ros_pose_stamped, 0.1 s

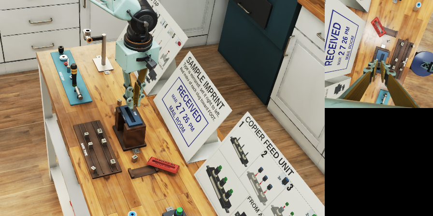R 884 0 180, 1 2 -100, -99 -16 -1, 13. Camera 436 -1068 1160, 35 67 -65, 92 -38 10
pose: {position: {x: 0.8841, y: -0.0003, z: 0.1800}, orientation: {x: -0.762, y: 0.648, z: 0.002, w: 0.008}}
gripper: {position: 0.0131}

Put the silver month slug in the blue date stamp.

pose: {position: {x: 0.8777, y: -0.0242, z: 0.1740}, orientation: {x: -0.715, y: 0.699, z: 0.001, w: 0.000}}
gripper: {position: 0.0090}
